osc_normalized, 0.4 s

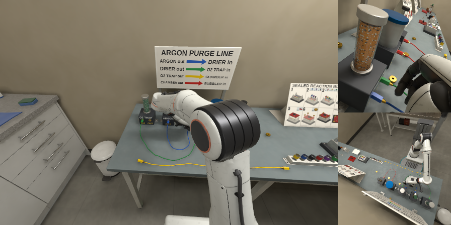R 636 86 911, 25 -6 -97, 2 -100 6, 20, tips 22 36 155, 24 95 157, 9 61 99, -14 59 85, -31 57 77. Base. Camera 28 162 1491, 79 4 -62, 6 -100 0

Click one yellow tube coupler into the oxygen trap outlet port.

[-0.338, 0.279, 0.105, 0.087, 0.005, 0.420, 0.64, 0.009, 0.011, 0.000, 0.000, 0.000, 0.000, -0.005, 0.007, 0.025, 0.001, 0.002, 0.010, 0.001, 0.002, 0.008, 0.000, 0.000, 0.000]
